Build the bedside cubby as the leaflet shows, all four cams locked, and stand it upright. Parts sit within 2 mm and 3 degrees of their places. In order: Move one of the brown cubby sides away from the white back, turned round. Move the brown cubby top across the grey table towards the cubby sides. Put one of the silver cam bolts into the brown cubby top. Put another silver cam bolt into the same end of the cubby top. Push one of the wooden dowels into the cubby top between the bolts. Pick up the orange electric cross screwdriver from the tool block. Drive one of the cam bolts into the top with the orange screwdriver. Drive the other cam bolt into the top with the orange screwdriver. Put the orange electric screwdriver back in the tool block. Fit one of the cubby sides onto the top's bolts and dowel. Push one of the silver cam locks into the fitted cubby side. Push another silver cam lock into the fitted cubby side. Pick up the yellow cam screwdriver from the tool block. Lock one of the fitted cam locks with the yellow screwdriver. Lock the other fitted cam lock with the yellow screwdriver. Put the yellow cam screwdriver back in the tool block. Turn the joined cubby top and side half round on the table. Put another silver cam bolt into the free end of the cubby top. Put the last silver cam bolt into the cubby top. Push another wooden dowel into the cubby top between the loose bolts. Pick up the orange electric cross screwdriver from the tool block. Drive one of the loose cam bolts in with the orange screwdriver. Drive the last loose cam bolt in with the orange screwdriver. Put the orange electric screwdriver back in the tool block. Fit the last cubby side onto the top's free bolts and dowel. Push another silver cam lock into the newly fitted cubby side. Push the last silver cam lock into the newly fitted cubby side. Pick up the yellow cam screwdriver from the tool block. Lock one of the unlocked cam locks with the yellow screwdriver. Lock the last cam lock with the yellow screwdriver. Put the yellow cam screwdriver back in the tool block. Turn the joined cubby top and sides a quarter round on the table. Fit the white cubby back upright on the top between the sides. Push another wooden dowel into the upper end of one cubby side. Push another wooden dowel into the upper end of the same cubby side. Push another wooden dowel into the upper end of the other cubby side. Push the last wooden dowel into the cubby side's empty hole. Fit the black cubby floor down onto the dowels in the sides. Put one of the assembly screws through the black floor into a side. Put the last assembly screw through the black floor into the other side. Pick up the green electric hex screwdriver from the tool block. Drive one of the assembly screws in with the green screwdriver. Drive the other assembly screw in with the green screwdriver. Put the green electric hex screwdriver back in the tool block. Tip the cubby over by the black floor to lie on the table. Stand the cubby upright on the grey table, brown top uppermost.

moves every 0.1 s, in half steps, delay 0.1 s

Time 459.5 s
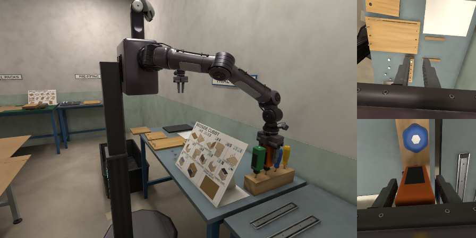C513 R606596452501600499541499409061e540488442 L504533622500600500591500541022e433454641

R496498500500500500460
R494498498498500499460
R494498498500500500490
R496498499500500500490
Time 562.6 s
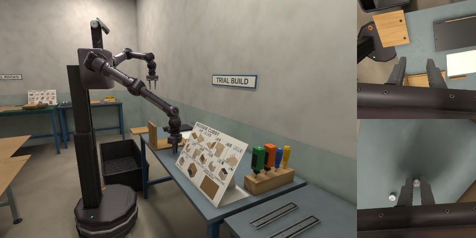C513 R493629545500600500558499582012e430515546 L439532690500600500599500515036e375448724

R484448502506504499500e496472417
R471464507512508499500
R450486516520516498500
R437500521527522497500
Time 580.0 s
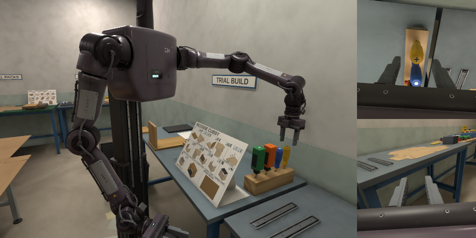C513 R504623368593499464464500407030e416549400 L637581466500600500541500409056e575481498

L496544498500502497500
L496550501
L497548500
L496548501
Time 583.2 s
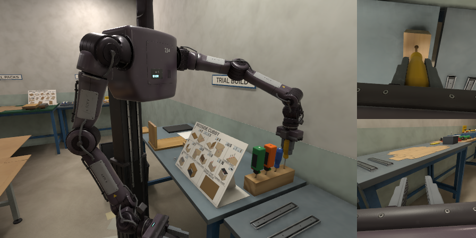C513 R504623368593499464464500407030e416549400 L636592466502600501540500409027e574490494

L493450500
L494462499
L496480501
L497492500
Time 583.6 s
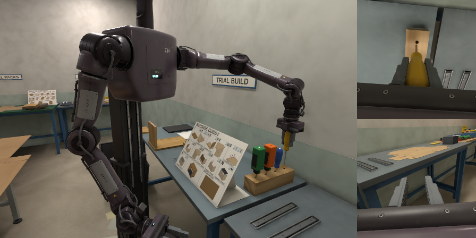C513 R504623368593499464464500407030e416549400 L636583466502600501541500409027e575483499

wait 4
L496498501
hold
L497498500
hold
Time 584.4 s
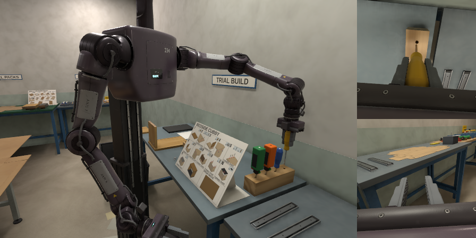C513 R504623368593499464464500407030e416549400 L636583466501600501540500409027e575482499

hold
hold
R499486496498496507500 L481496512
R501472492495492514500 L464494525
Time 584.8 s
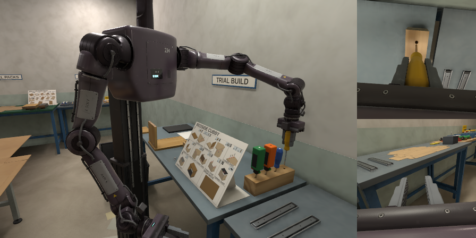C513 R504623368593499464464500407030e416549400 L636583466501600501540500409027e575482498

R499458488493486520500 L445492537e495476575
R499448488492482526500 L433490544
R497444487492480529500 L428492548
R500444487492480529500 L428492548
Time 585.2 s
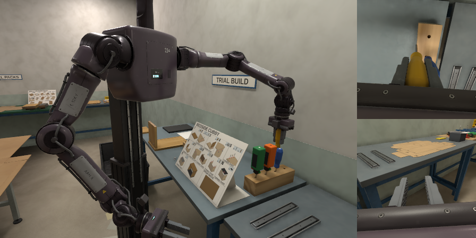C513 R505615365595512472474491404030e402539381 L626582473502600501541500409027e573478515

R503442485492480529500 L428492548
R503442485492480529500 L433492547
R501442484492482529500 L445494540
R499442486492482529500 L459496529
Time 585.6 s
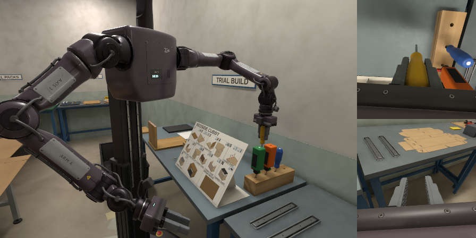C513 R505603362593533485491480402030e395520361 L611581484502600501540500409027e567476533

R499442486491480527500 L478496514
R498442484492480529500 L492498503
R499442483492480529500
R499442483492480529500
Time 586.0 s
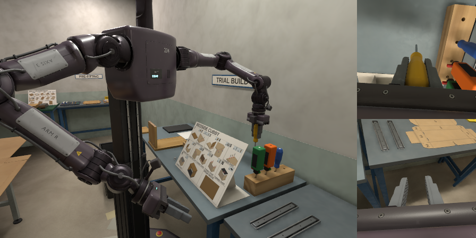C513 R505590359585553495511474404030e394500349 L605580488502600501541500409027e564477539

R496442485492480529500
R493440485490482530500
R493442485490482530500
R495442484492480529500
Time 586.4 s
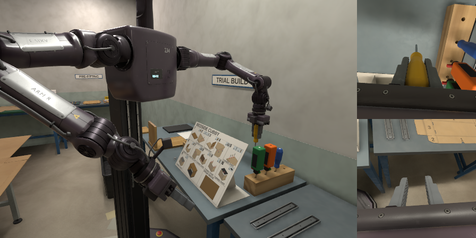C513 R505577355571570502530472409030e394483345 L606580488501600501540500409027e564477539

R494442482492480529500
R494442482492480532500
R495442484492482532500
R494442482492482529500
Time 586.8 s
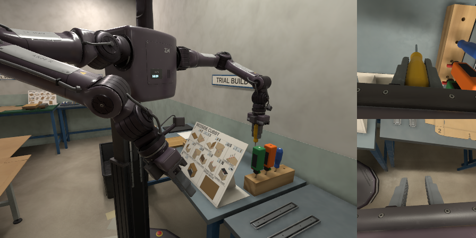C513 R504565351553585506550475417030e396481344 L606580488501600501540500409027e564477539

R493444485494482528500
R495448486495484526500e576542474
R498458491494486522500e568504473
R499468496495488516500e550472477
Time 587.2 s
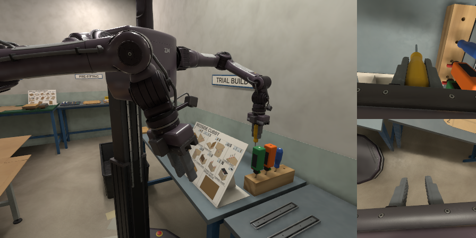C513 R502552347533594506564482425030e406492340 L605580488501600501540500409027e564477539

R498476497497492512500e534456482
R496478495499494511500e529454485
R496478495497494510500e530452487
R497476492497492510500
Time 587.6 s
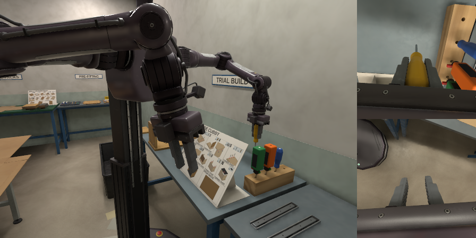C513 R502546345522597505571487431030e414483336 L606580488501600501540500409027e564476539

R497472490497492512500e532438493 Le505500496
R497470492495492514500e538422496
R496466488494490515500e540422500
R493466488495490516500e538428504
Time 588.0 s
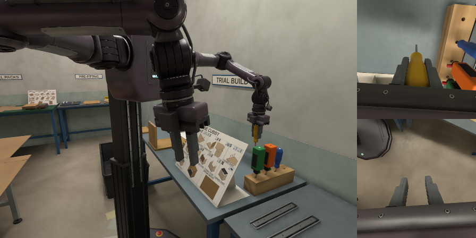C513 R502541343513599504576492435030e420470335 L606580488501600501540500409027e564477539

R493466490497492515500e539432508
R494468489495492514500e539442511
R495480494496494508500e529462508
R496492498
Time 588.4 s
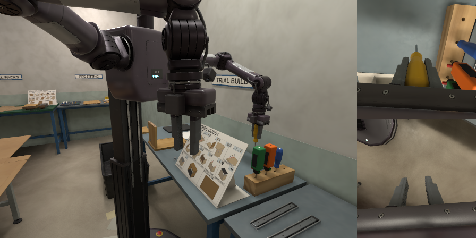C513 R501534341502600501581499441030e427456336 L606581488501600501540500409027e564477539

hold
R494500499500500500500
hold
B500501504
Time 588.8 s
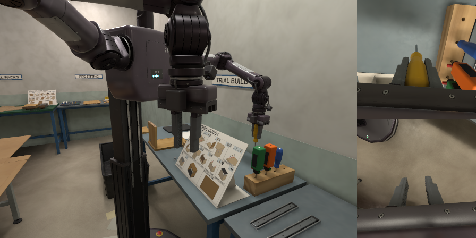C513 R501533340500600500581500442030e428454337 L606580488501600501540500409027e564476539

B499502511
R500498503 B498503520
B498503528
B498505536
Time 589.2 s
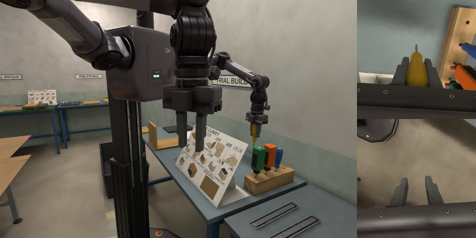C513 R505533342500600500583500444030e432454337 L605580493501600501543501410027e562476543

B497506544
B496507551
B495507557
B495508562
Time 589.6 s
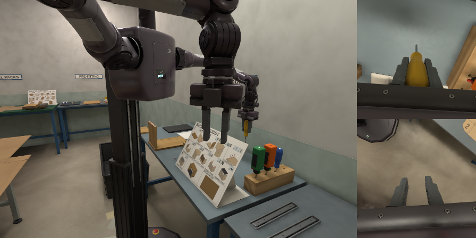C513 R521533353500600500590500456030e449454338 L600580516501600501555500416027e551476560

B495509567
B494510572
B494510576
B494510579
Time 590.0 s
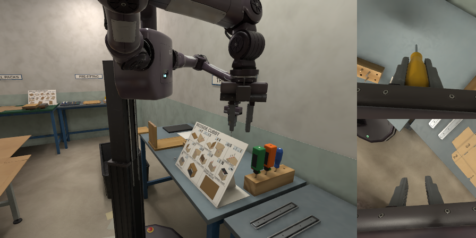C513 R545533378500600500598500478030e483454347 L584580554501600501573500431027e522476588

B494510580
B493511580
B493511580
B493511579
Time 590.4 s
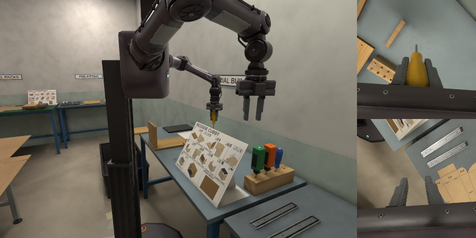C513 R562533404500600500600500499030e504454359 L562581585500600501586500449027e498476603

B494510577
B494510575
B494509572
B495508567
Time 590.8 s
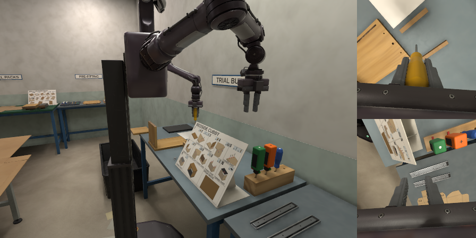C513 R573533438500600500597500523030e528454379 L530581613500600502596500471027e464476615

B496508560
B496508555
B496507548
B497505542
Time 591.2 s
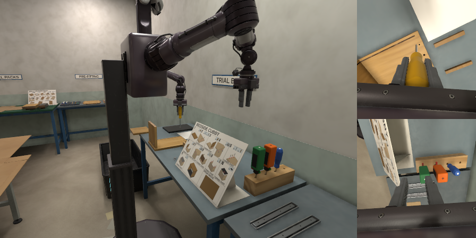C513 R576533465500600500591500541030e543454400 L500581629500600502599500490027e435476618

B497504534
B498503526
B499503518
B499501509
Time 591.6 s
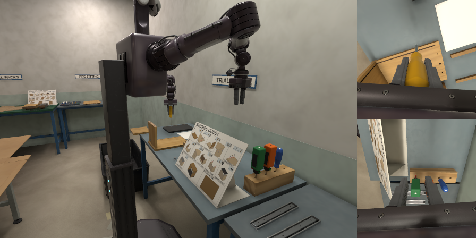C513 R575533481500600500586500551030e550454412 L482581635500600501600500501027e418476618

B500501504
B501501507
B502502516
B502503526
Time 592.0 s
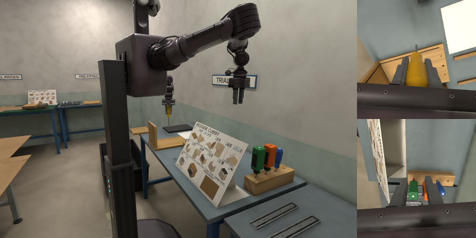C513 R575533484500600500585500553030e551454415 L478580636500600502600500503027e415476618

B503504534
B504505541
B505506548
B506507555
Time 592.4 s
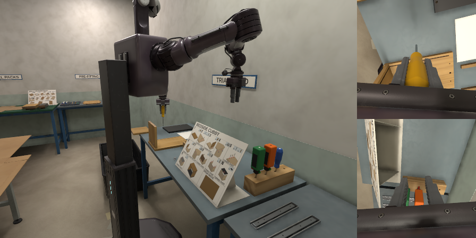C513 R575533500500600500579500561030e558454429 L463580641499600502599500513027e402476616

B506508561
B506508567
L497498497 B506509571
B507509575
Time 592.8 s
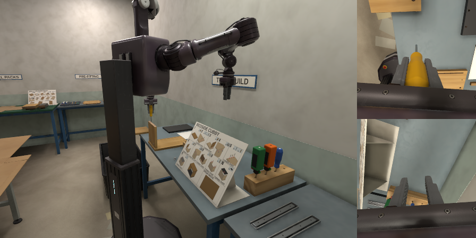C513 R571533529500600500566500575030e567454455 L435580647499600501595500531027e379476611

B508510578
B508510580
B507510580
B507510580
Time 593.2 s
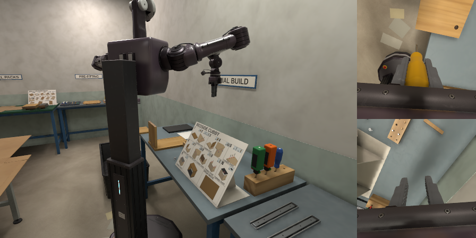C513 R557533563500600500546500589030e571454491 L397580646499600501585500553027e351476597

B508510579
B508510578
B507510575
B506509572
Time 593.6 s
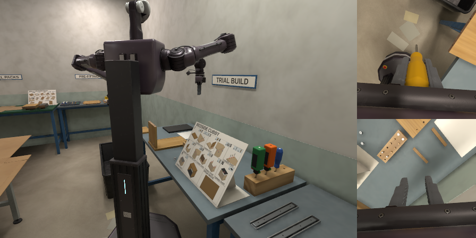C513 R535533594500600500523500597030e566454528 L359580635499600501569500572027e327476577

B506508567
B506507561
B506507555
B505506548
